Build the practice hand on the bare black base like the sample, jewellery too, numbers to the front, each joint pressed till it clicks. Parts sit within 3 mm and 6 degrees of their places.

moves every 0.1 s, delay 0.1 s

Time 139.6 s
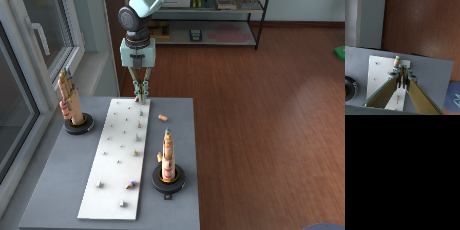C543 R471676476500600500600500497001e544512430

R500493500
R499484500
R497470497500501501500
R494461492501501502500
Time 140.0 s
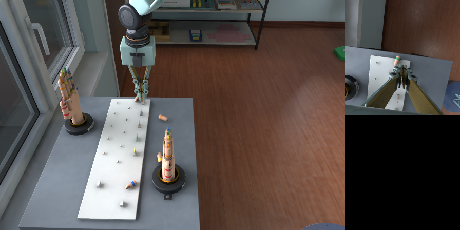C543 R471673476499600500600501497001e545509429

R494454482501501502500
R494453473501501501500
R495456464500500501500
R497461458500500500500
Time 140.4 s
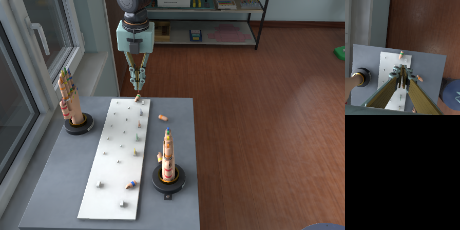C543 R468655469495600503600505495001e547491423

R500465454
R501469452499499499500
R503473450
R506476448498499499500
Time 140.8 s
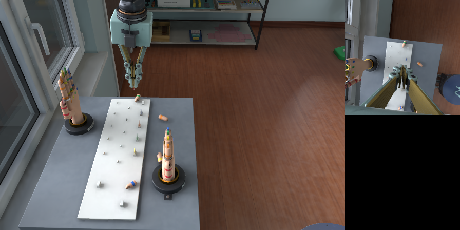C543 R467640450493600504600507496001e549473409

R508479446
R509481446498499499500
R511484446
R513486445498499498500
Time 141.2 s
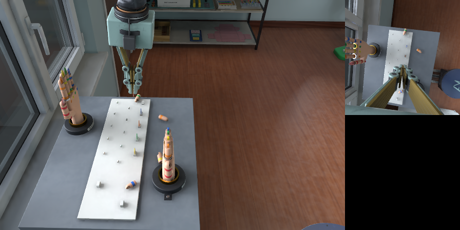C543 R470630428492600504600508497001e551459396

R515488445498498498500
R516489446
R519492446498498498500
R520494446
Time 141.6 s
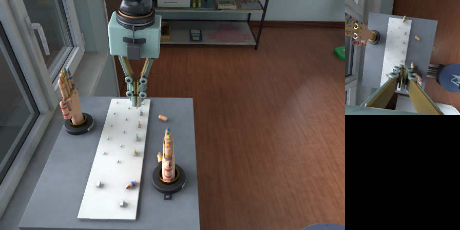C543 R476624405493600503600507499001e554448381

R522497447498499498500
R524499448498499497500
R527504449498499497500
R528508452498499497500
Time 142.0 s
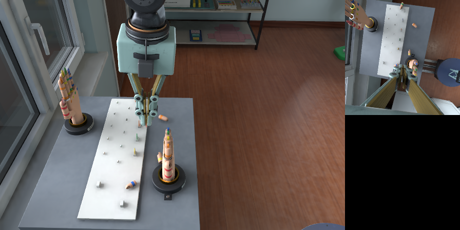C543 R485622382494600502600506500001e556441368

R527513460498500497500
R524516471498501496500
R518517483498501496500
R512516493498501497500
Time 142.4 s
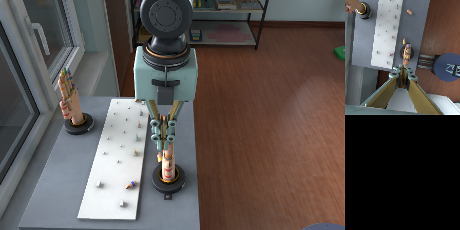C543 R496627365496600502600504500001e556439358

R506513498499501498500
R502509500
hold
hold
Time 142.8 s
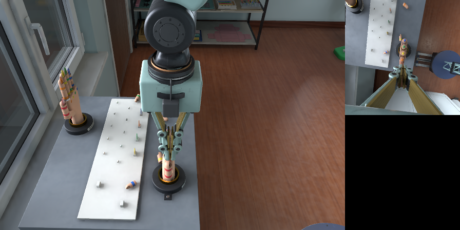C543 R499632363500600500600500499001e553443358

hold
hold
R500504500
R500508500499500499500
R499509500
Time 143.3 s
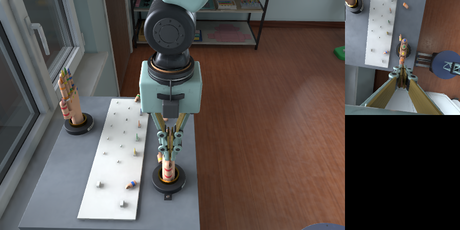C543 R499633363500600500600500499001e553443358

R499507500
R499504500
R499504500
R499504500
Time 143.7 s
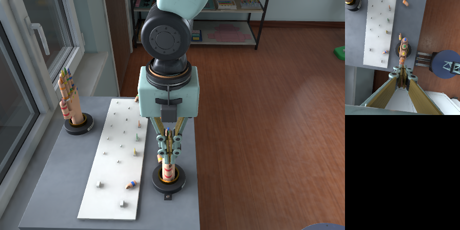C543 R499636363500600499600500499001e551446358

R500505500
R500504500
hold
hold
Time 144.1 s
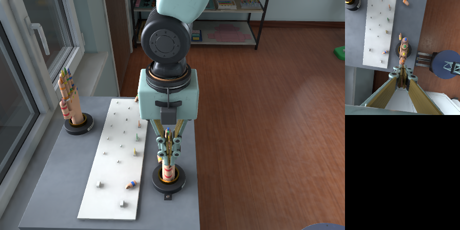C543 R499638363500600499600500499001e550447358

hold
R500501500
R500503500
R500505500
R500508500
R499509500
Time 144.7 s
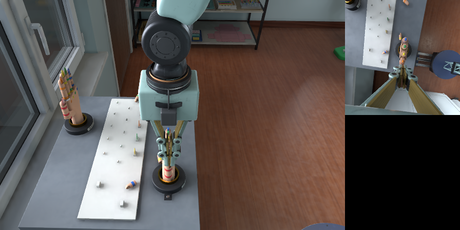C543 R499638363500600500600500499001e550447358

R499511500
hold
R500511500
hold
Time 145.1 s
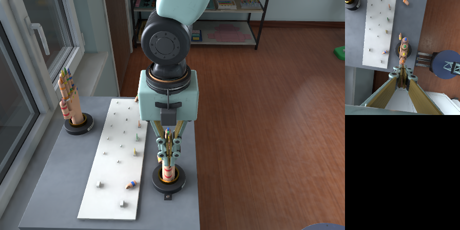C543 R499638363501600500600499499001e550448358

hold
R500507500
R500503500
R500500500
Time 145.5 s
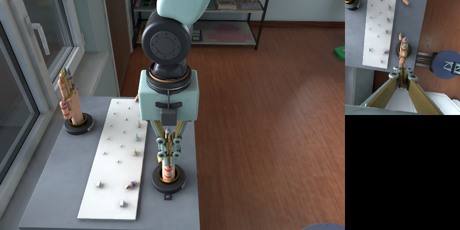C543 R499638363500600500600500499001e550448358

R499499500
hold
hold
hold
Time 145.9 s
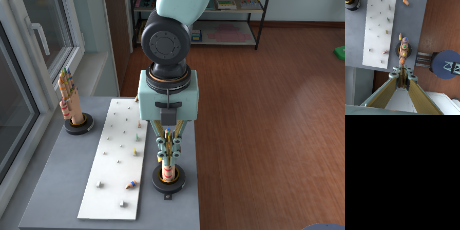C543 R499638364501600500600499499001e550447358

R500499500500500501510
R500499500500500501505
hold
hold
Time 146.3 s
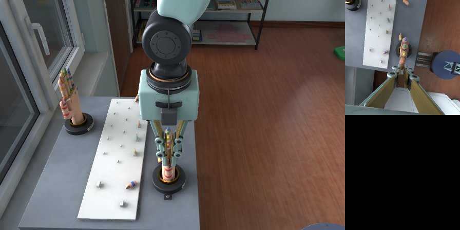C543 R499638364500600500600500499015e550447358

hold
hold
R500496500
R500489500
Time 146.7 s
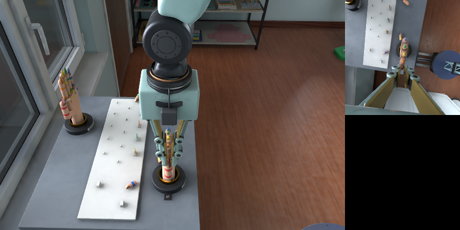C543 R499638364500600500600500499011e550447358

R500480506500497500500
R499472518500490500500
R498474534500484499515
R497482548500482499500
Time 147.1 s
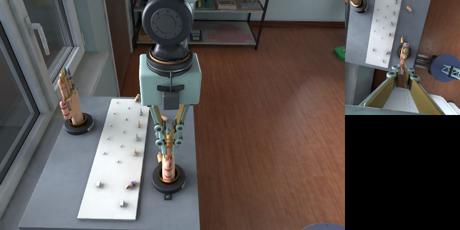C543 R498628368499600500600501509011e555442360

R497494557500481499500
R496502560500482500500
R496508559501483500500
R497512558502483500500
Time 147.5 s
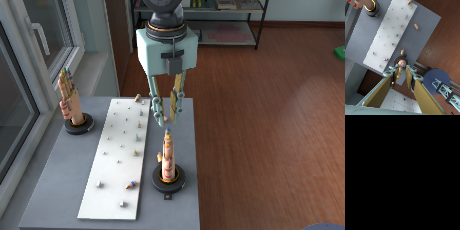C543 R497626392500600499594500535026e558441375

R497515557502483500500
R497519557502484501500
R496523555502485501500
R497527554502485501500
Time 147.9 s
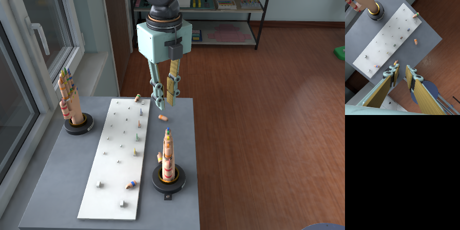C543 R496633416500600499582500557026e557448391

R497530552502485501500
R497535549502485501500
R497540544502486501500
R497545540502487501500
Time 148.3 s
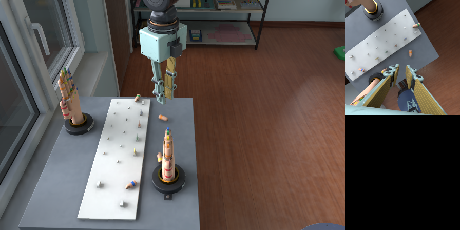C543 R495646438501600499567501574026e554461407

R498547533502488501500
R499546524502490502500
R499540514503492502500
R500530507503495501500
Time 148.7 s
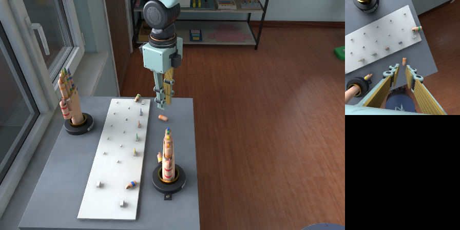C543 R495665450501600499554501584026e550479419

R499521503502497501500
R500516501
R500510500501499501500
hold
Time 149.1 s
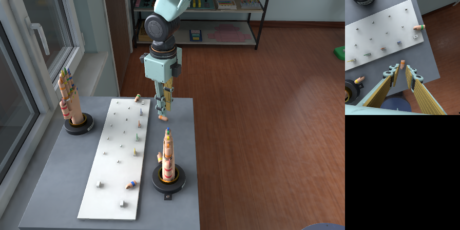C543 R495673452500600500550500586026e548487421

R500501500
hold
hold
R500505500
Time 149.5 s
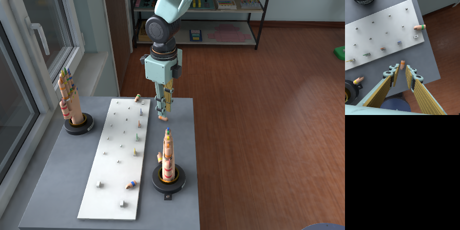C543 R495674452500600501550499587026e547488421

R500510500
R500515500
R500516500
R500514500
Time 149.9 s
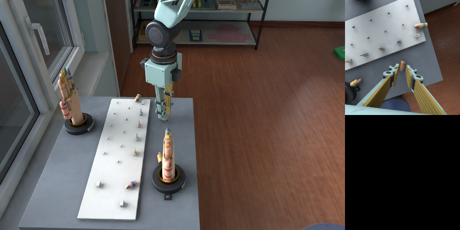C543 R495678452500600500550499587026e546491421

R500511500
R500507500
R500504500
R500502500
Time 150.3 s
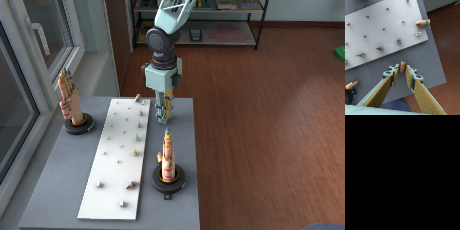C543 R495683452500600501550499587026e545495422

hold
hold
R500500500499501500474
hold
R500500500500500500500
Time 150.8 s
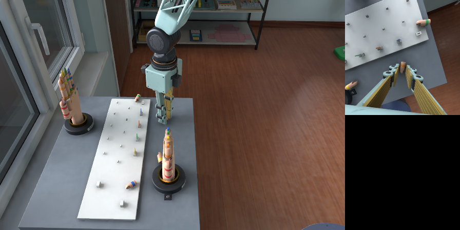C543 R495683452500600500550500586024e545496422

hold
hold
hold
R500492500
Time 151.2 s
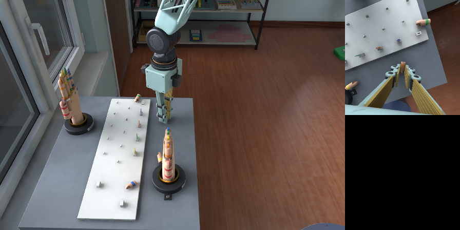C543 R495683452500600500550500586015e545496422

R500482500499501500500
R500467497495503497500
R501457492491505495500
R501448485487507492500
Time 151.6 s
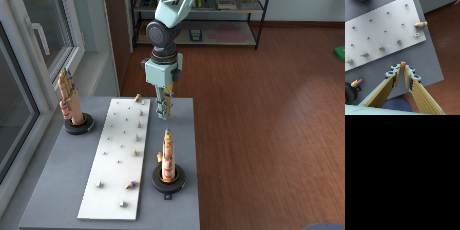C543 R495676451500600498552501585015e547490422

R502445478484508490500
R502448470480510488500
R502452462477511487500
R502456456475512487500
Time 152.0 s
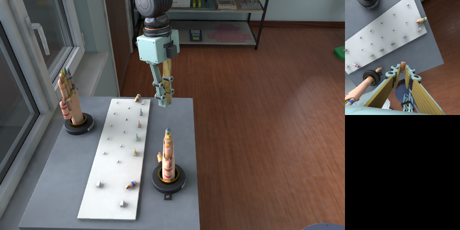C543 R495653442511597479563510577015e551481422

R502460452474513486500
R503465449473514485500
R503469446471514485500
R504473444470515485500
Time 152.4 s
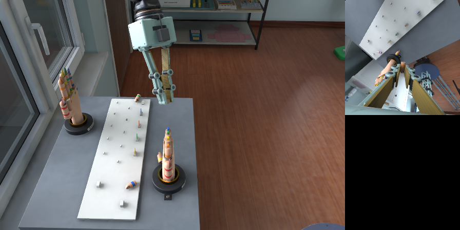C543 R496636423520583447578519559015e551484424

R504477443470516485500
R504481444470516484500
R503486445469516484500
R502491449470516485500
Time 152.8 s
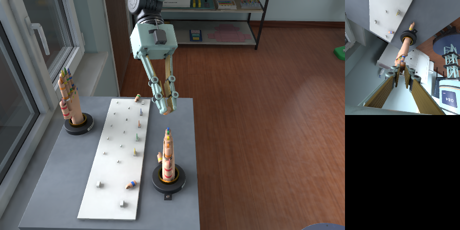C543 R497626399519553417592518533015e548494427

R502496454471516486500
R502502463474515487500
R502508474479512489500
R501510486485508492500
